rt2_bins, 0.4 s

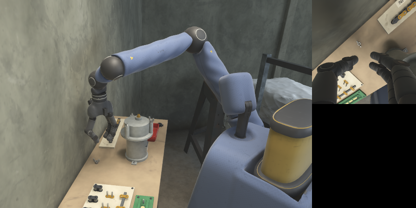R 529 313 141, 0 -1 -100, -4 -100 1, 30, tips 0 -27 177, 15 26 178, -15 25 178. Base. Camera -308 811 695, 66 -65 -38, -69 -72 4

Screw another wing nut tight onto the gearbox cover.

0 132 137 76 128 128 128 205 128 128 128 128 128 128 128 128 128 128 128 128
